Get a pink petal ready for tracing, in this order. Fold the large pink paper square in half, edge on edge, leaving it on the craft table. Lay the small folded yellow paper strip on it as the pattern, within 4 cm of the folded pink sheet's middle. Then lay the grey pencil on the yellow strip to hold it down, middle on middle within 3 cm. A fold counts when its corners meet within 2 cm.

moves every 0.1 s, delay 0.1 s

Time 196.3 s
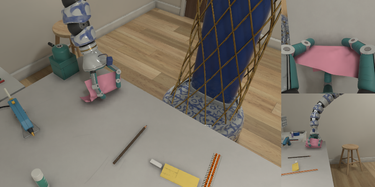C544 R469649407533590472409521464068t500457647i537521647m465519646e459538472

R503501501m489507502
Rm489508501
R505501502496500499500m488508501
R507501502493500498500
R509501503490499498500m488508501
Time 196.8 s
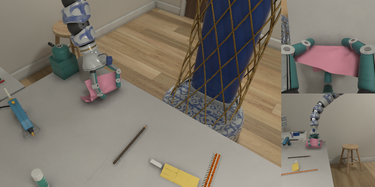C544 R469648407533590470409521463069t500457647i537521647m464521646e459538474

R509501502488499498500
R510502502487499498500
R510502501487499498500
R510502501487499497500m488503502
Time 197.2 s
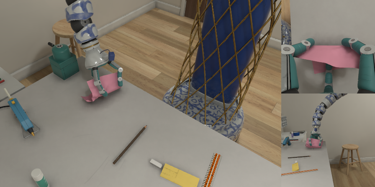C544 R471648408534585460410517460071t500457647i537521647m463524646e460541483

R510502500487499497500
R510502500487498497500m487501503
R509502500487498497500
R509502500487498497500m486501503
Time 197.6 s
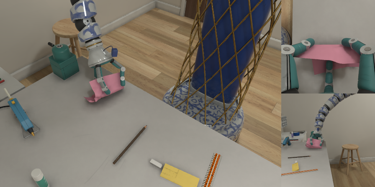C544 R473647408535580451411513457070t500457647i537521647m465525646e461545489

R510502500487498497500m485501502
R508502500490498497500m483501502
Rm483500502
Rm482500502
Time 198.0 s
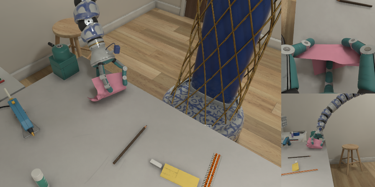C544 R475647408537573442412509454069t500457647i537521647m466524647e463551497

Rm481499501
R503503498
R503503498499500498500m480499501
R502504499t500508500i493496500m500493501
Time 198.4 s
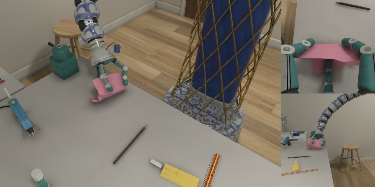C544 R476647408538571441412508453069t500457647i537521647m465523647e463552498

R501506500t500512500i489494500m508492500
R499508501t500512500m509492500
R497507502t500506500i494497500m504497500
R496505503t500505500i495498500m502498500
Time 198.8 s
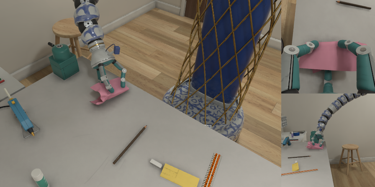C544 R475648408539570441412509453046t500468647i529516647m475515646e463554498

R496505504t500502500i498499500m501499500
R496505503i498499499
Rt500502499i498499499m499500500
Rm497501501
